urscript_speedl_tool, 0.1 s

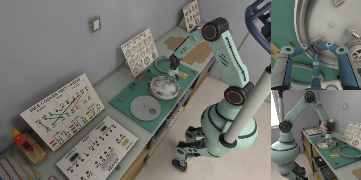R 335 920 957, 6 99 9, -98 4 19, 28, tips 0 -22 146, 19 11 147, -18 11 147. Base. Camera 967, 3 74 67, 100 -4 0

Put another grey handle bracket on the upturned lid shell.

speedl(in_tool([-0.001, 0.000, -0.014, 0.00, 0.00, 0.00]), a=5)
rq_move(200)
set_thumb([0.000, 0.019, 0.002])
set_index([-0.044, -0.017, -0.012])
set_middle([0.020, -0.005, -0.008])
set_base([0.000, 0.000, 0.00])
